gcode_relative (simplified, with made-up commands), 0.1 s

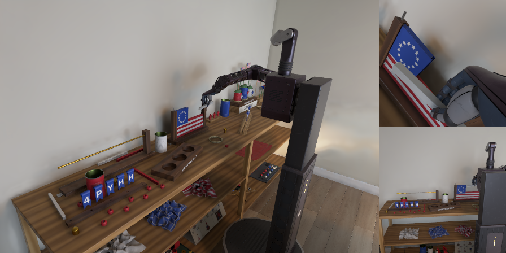R 546 -45 242, 8 1 -100, 97 22 8, 9, tips 12 27 105, 17 48 105, 4 49 104, -11 46 102, -23 45 92. Base. Camera -348 1244 701, 58 -73 -37, -77 -63 3

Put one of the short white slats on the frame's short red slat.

G91 G1 X2.2 Y-2.2 Z4.4 A0.1 B0.2 C-2.0 S0.0
M100 (thumb) 0.7 3.7 -0.9
